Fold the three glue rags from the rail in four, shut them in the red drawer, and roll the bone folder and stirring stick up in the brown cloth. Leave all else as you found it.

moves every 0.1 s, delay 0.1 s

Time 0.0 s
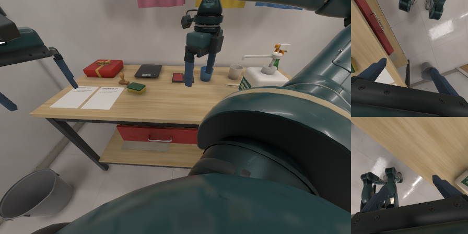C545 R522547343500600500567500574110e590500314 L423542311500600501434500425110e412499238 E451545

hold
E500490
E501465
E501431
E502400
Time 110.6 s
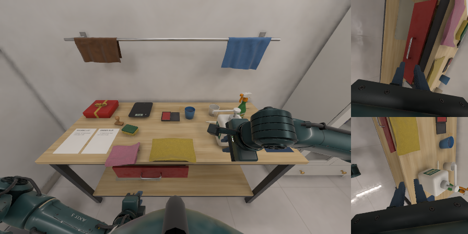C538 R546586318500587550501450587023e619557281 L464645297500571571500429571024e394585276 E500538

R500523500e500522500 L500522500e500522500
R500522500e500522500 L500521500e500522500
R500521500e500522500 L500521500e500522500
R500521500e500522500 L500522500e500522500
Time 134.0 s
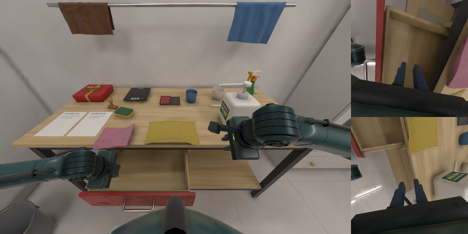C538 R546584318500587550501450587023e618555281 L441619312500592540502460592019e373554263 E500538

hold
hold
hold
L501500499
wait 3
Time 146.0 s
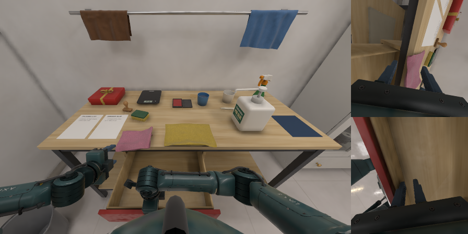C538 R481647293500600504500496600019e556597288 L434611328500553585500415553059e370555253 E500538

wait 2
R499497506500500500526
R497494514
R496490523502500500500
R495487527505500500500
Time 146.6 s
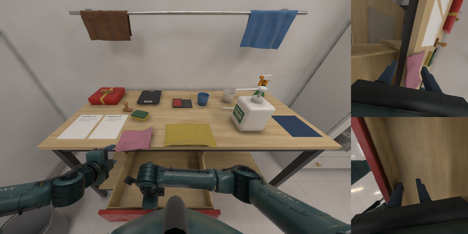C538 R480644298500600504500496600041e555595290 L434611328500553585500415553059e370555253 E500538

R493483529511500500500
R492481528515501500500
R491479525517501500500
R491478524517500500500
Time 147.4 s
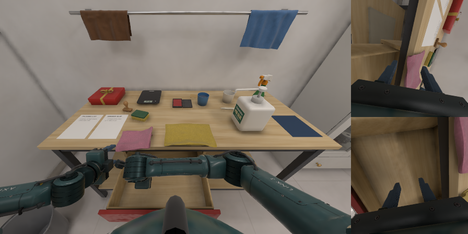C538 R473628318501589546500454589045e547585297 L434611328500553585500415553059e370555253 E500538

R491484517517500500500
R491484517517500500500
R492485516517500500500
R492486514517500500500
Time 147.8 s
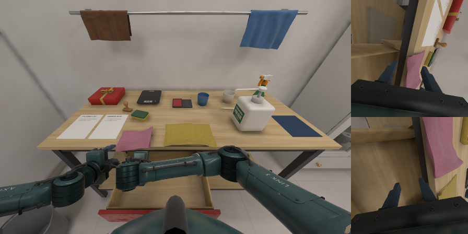C538 R470621325501574567500433574045e543582299 L434611328500553585500415553059e370555253 E500538

R491486512517500501500
R492487511517500500500
R494490509514500500500
R495493506510500500500
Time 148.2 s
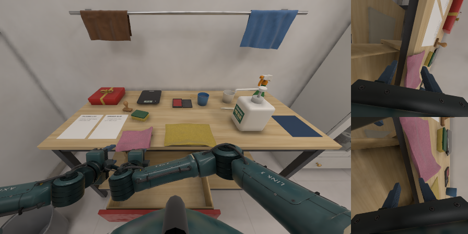C538 R467616330501557582500418557045e539579299 L434611328500553585500415553059e370555253 E500538

R497496503505500500500
hold
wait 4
R501501500
hold
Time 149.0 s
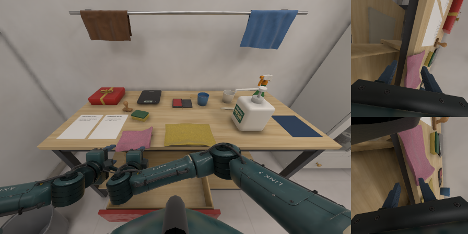C538 R466615331501553585500415553045e538579299 L434611328500553585500415553059e370555253 E500538

hold
hold
L500501501500500500492
R500500501 L501503502
R500501502 L501504503500500500492
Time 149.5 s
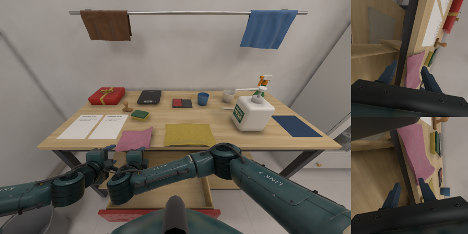C538 R466615331501553585500415553045e538579299 L434611328500553585500415553052e370555253 E500538

R500501503 L501505504500500500494
R500500503 L501505504
R500500503 L502504504
R500500503 L501504504
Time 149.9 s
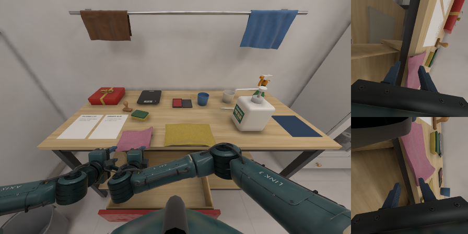C538 R466615332501553585500415553045e539579299 L434613330500553585500415553045e370557255 E500538

R500500503 L501504504
R500500503 L501504504
R500501503 L501504503501500500500
R499501503 L501504504
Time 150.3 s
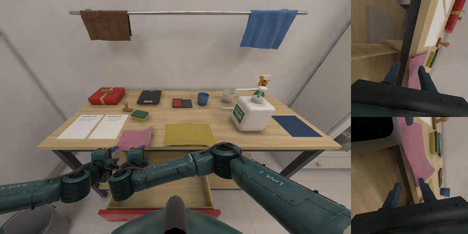C538 R466616333501553585500415553045e539579299 L435615331500553585500415553045e371558256 E500538

R499500503e500496502 L501504504
R500500504 L501503505
R500500504 L501503505
R500500505 L500502506
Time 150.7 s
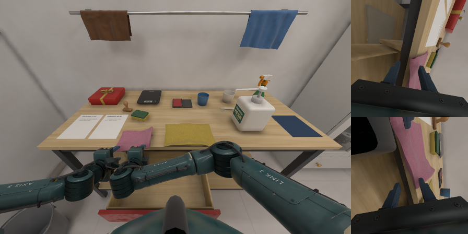C538 R466616335501553585500415553045e539578300 L435616333500553585500415553045e372559258 E500538

R500500505 L500502506
R500500505 L500501506
R500500505 L500500506
R500499505 L500499506
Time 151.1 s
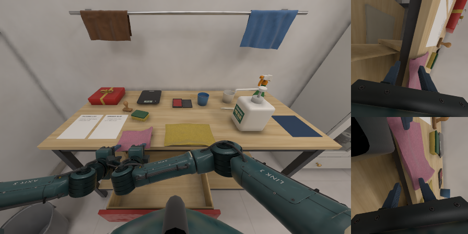C538 R466616337501553585500415553045e539577300 L435617336500553585500415553045e373560259 E500538

R500499505 L500499506
R500500505 L500499506
R500500505 L500499505
R500500505 L500499505
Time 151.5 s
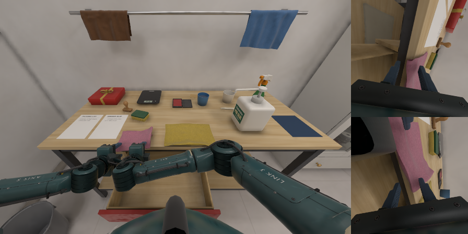C538 R466616339501553585500415553045e539577300 L435617338500552585500415552045e373560260 E500538

R500499505 L500499506
R500499505 L500498506
R500498504 L500497504
R500497502 L500495502
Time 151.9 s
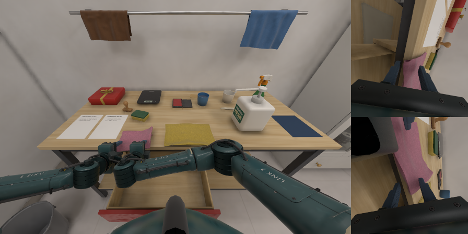C538 R466615341501553585500415553045e539576301 L435616340500553585500415553045e373560261 E500538

R500496500 L500494501
R500495500 L500494501e499494502
R500495500 L500494500
R500495501 L500494500
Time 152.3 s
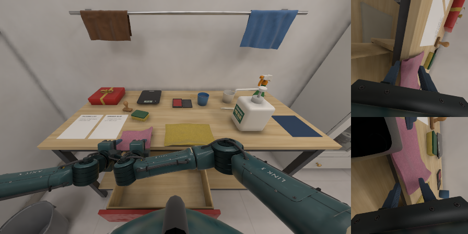C538 R466613341501553585500415553045e539576301 L436613341500552585500415552045e373558262 E500538

R500495501 L500494500
R500495501 L500494501
R500495500 L500494500
R500495500 L500495500
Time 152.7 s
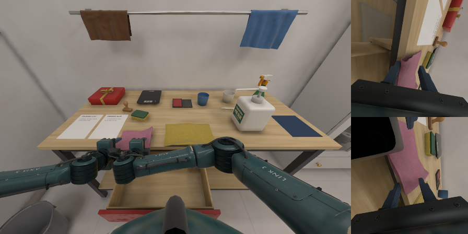C538 R466611341501553585500415553045e540575302 L435611341500553585500415553045e373557261 E500538

R500496501 L500495501
R500498502 L500497502
R500499504 L500498503
R500499505 L500499504
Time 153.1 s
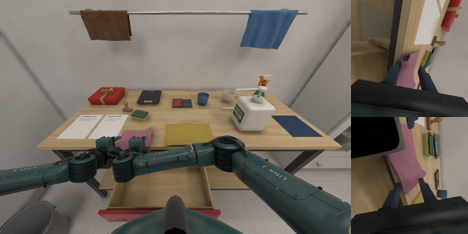C538 R466610342501553585500415553045e540574302 L435609341500553585500415553045e373556261 E500538

R500500506 L500499504
R500500506 L500500503
R500500506 L500500503
R500500506 L500500503
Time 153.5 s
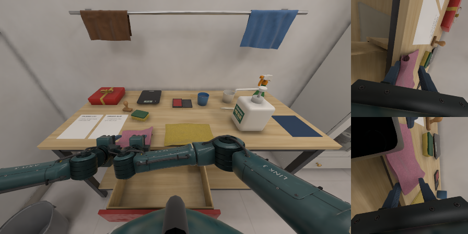C538 R466610344501553585500415553045e540574302 L435609343500553585500415553045e373557262 E500538

R500500504 L500500502
L500500501
hold
hold
R500500500500500500494 L500500500500500500494
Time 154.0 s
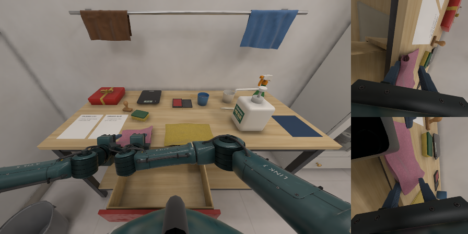C538 R466610346501553585500415553045e540574302 L436609344500552585500415552045e373557262 E500538

hold
R500500500500500500494 L500500500500500500494
R500500500500500500494
R500500500500500500494 L500500500500500500494
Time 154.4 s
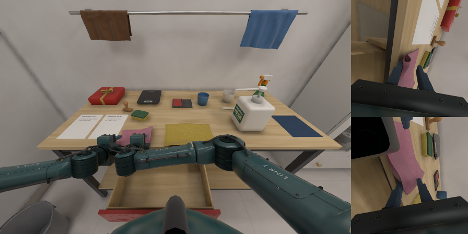C538 R466610346501553585500415553033e540574302 L436609344500552585500415552035e373557262 E500538

R500500500500500500494
R500500500500500500494 L500500500500500500494
R500500500500500500494
R500500500500500500494 L500500500500500500494
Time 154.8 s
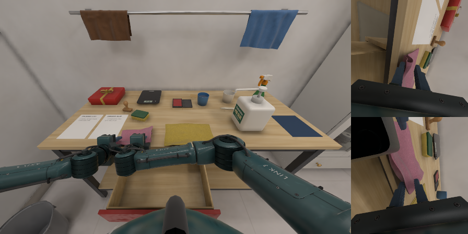C538 R466610346501553585500415553021e540574302 L436609344500552585500415552023e373557262 E500538

R500500500500500500494
R500500500500500500494 L500500500500500500494
R500500500500500500494
R500500500500500500496 L500500500500500500497
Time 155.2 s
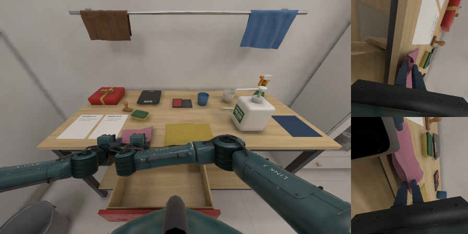C538 R466610346501553585500415553009e540574302 L436609344500552585500415552011e373557262 E500538

R500500500500500500497
L500500500500500500497
R500500500500500500497
hold
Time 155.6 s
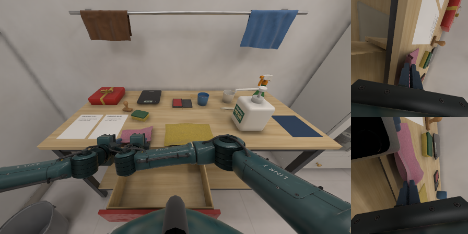C538 R466610346501553585500415553003e540574302 L436609344500552585500415552004e373557262 E500538

hold
R500500500500500500504
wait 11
R500497498499499500500 L500498498498500500500
R500494495497499500500 L500495496496500500500
R501489491495500500500 L500490493495500500500
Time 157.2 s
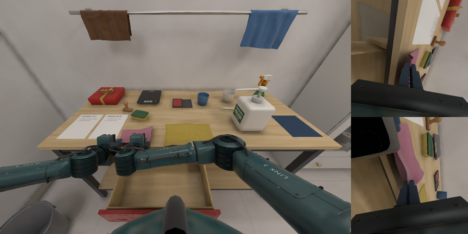C538 R466609345500555584500416555003e540573303 L435608343500555584500416555004e373556262 E500538

R501487488494500500500 L500488492494500500500
R502486487494500500500e501492503 L501487491493500500500
R502486488493500500500 L501487490492500500500
R502486488493500500500 L501487489492500500500
